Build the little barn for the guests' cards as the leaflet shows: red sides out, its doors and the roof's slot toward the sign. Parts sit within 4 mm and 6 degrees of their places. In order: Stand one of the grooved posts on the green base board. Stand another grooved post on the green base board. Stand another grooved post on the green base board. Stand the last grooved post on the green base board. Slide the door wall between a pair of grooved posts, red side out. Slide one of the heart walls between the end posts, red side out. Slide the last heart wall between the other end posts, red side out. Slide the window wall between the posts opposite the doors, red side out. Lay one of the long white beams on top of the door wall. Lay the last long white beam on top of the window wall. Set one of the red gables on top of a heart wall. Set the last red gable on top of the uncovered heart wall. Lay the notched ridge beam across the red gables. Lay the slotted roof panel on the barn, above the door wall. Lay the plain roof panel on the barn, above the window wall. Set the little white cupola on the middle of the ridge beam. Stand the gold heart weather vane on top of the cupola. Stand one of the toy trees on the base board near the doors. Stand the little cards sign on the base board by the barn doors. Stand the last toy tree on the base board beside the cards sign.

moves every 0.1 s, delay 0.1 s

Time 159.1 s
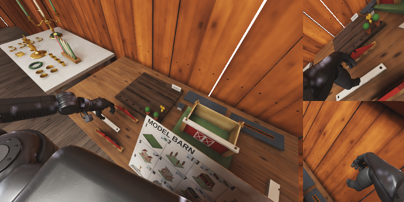C552 R626533293510586549518450584040t515520624i521574625m504574625r488575622l473577609e630546185 L438638337500600500435500424037t515479624i524427625m506426625r490460566l478461560e371550276 E522551

L487515503500497500500
L495507501
L499502501
hold
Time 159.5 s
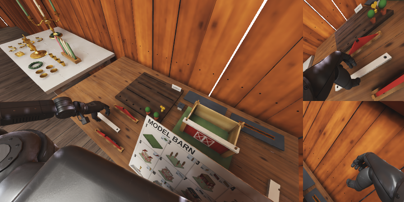C552 R626533293510586549518450584040t515520624i521574625m504574625r488575622l473577609e630546185 L430645338500600500439500421037t515479624i524427625m506426625r490460566l478461560e371550276 E522551

hold
hold
L500502501
L500506501
L500511501
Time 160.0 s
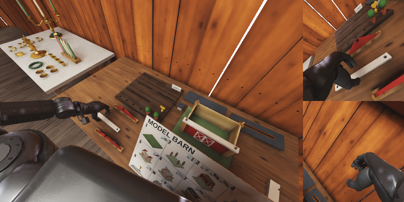C552 R626533293511586549518450584040t515520624i521574625m504574625r488575622l473577609e630546185 L430646338500600500439500421037t515479624i524427625m506426625r490460566l478461560e371550276 E522551

L500514501
L500512501
L500509501
hold
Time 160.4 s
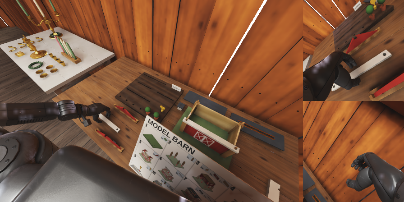C552 R626533293510586549518450584040t515520624i521574625m504574625r488575622l473577609e630546185 L430651338500600500439500421037t515479624i524427625m506426625r490460566l478461560e372552279 E522551

hold
hold
Lt501493500i497504501m498504501
L501500501t500490500i499504500m498505500
Lt501488500i499508499m498508498
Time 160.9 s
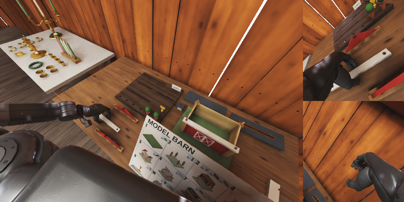C552 R626533293511586549518450584040t515520624i521574625m504574625r488575622l473577609e630546185 L430652338500600500439500421033t516477624i522429626m505428626r490460566l478461560e372552279 E522551

Lt501488499i500509498m499508497
Lt502487498i499508498m500508497
Lt502485497i499508498m500508497
Lt501484496i499508498m500508497
